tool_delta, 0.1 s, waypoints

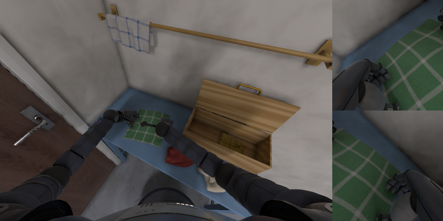R -19 703 398, -6 100 2, 21 -1 98, 54, tips 15 12 124, 21 81 125, 4 81 125, -12 82 121, -28 84 109. L -211 703 451, 6 100 -1, -34 1 -94, 54, tips 15 -13 124, 21 -81 125, 4 -81 125, -13 -81 121, -28 -84 109. Base. Head 0 52. Camera 720, 0 79 61, 100 0 0

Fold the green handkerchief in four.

R501500504499500501499t500500500i500500500m500499500l500500500 L500500503501501501499t500500500i500499500m500501500r500500500l500500500 B500500501
